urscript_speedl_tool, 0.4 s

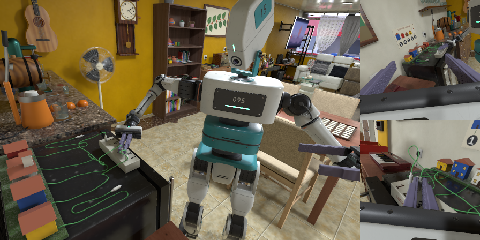R -225 518 754, 3 11 -99, -100 -2 -3, 11. L 385 300 451, -97 7 21, 22 15 96, 128. Base. Camera 590, 3 42 91, 100 -7 0

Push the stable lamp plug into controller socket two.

speedl(in_tool([-0.013, 0.000, 0.001, 0.00, 0.00, 0.00]), a=5) # right
rq_move(255) # right
speedl(in_tool([0.000, 0.000, 0.000, 0.00, 0.00, 0.00]), a=5) # left
rq_move(0) # left
set_base([0.000, 0.000, 0.000])
